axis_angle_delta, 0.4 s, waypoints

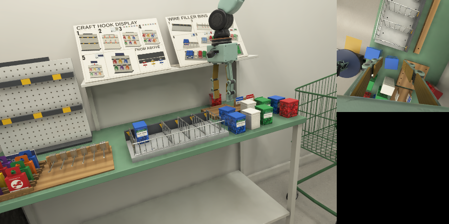R 664 456 156, 1 2 -100, 99 17 1, 78. Base. Camera -180 981 425, 91 -26 -32, -31 -94 -12

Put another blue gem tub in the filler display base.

position: 0.0 -2.5 -2.3; rotation: -0.88 0.15 0.46 1.5; gripper: 7.8
base: 0.0 0.0 0.0
